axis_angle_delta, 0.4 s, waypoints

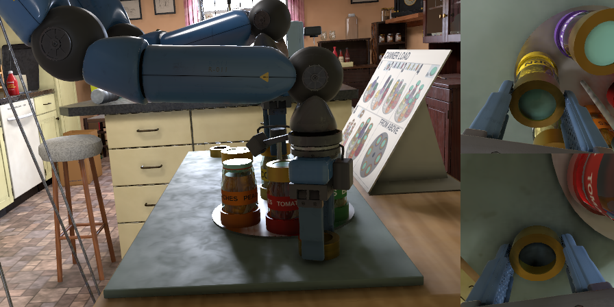R 591 -249 28, 0 -1 -100, 35 94 -1, 55. L 550 9 114, 0 0 -100, 11 -99 0, 55. Base. Camera 511 -881 290, -5 98 -20, 100 4 -7

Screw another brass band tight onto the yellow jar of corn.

right position: 0.1 0.0 0.0; gripper: 4.5
left position: 0.0 0.0 -0.2; rotation: 0.00 0.01 -1.00 15.0; gripper: 6.8
base: 0.0 0.0 0.0
